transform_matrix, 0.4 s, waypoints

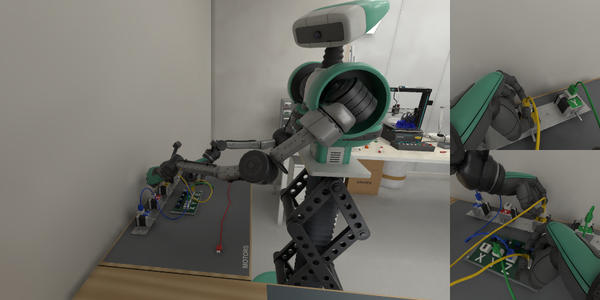R 492 -47 48, -2 61 -79, 100 6 2, 8, tips 18 31 107, 18 63 108, 7 44 74, -10 40 66, -21 39 59. L 628 -54 62, -1 -62 -78, -100 5 -3, 4, tips 18 -33 107, 19 -59 108, 6 -45 62, -10 -44 55, -22 -42 50. Base. Camera 269 892 562, 9 -94 -34, -99 -10 2
right matrix: -0.057 0.998 -0.024 0.492 0.789 0.060 0.612 -0.047 0.612 0.016 -0.791 0.048; gripper: 0.008; thumb: 0.018 0.031 0.107; index: 0.018 0.063 0.108; middle: 0.007 0.044 0.074; ring: -0.010 0.040 0.066; little: -0.021 0.039 0.059
left matrix: -0.059 -0.998 -0.009 0.628 -0.782 0.052 -0.622 -0.054 0.621 -0.030 -0.783 0.062; gripper: 0.004; thumb: 0.018 -0.033 0.107; index: 0.019 -0.059 0.108; middle: 0.006 -0.045 0.062; ring: -0.010 -0.044 0.055; little: -0.022 -0.042 0.050
base: 0.000 0.000 0.000

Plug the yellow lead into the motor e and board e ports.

right matrix: -0.057 0.998 -0.024 0.489 0.789 0.060 0.612 -0.047 0.612 0.015 -0.791 0.046; gripper: 0.001; thumb: 0.017 0.034 0.106; index: 0.019 0.057 0.108; little: -0.021 0.039 0.060
left matrix: -0.061 -0.998 -0.010 0.628 -0.782 0.053 -0.621 -0.054 0.620 -0.030 -0.784 0.061; gripper: 0.009; thumb: 0.018 -0.029 0.107; index: 0.019 -0.063 0.109; middle: 0.007 -0.045 0.062; ring: -0.010 -0.043 0.056; little: -0.022 -0.041 0.051
